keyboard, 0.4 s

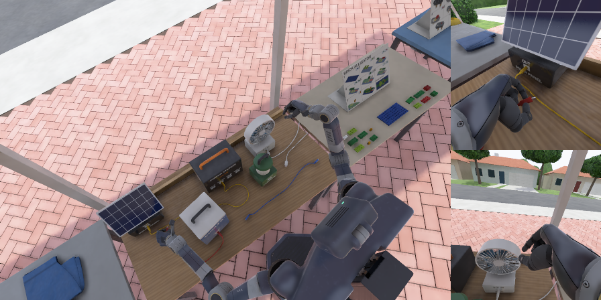R 181 1057 782, -59 81 5, -26 -25 93, 0, tips 15 35 125, 16 58 125, 6 43 74, -10 40 66, -22 39 60. L -505 1384 281, -4 87 50, 100 0 9, 1, tips 16 -35 106, 20 -57 108, 6 -45 63, -11 -43 56, -22 -41 51. Base. Camera 1426, -11 87 49, 99 13 0

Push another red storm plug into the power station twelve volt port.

L> d3 r3 s4 x1
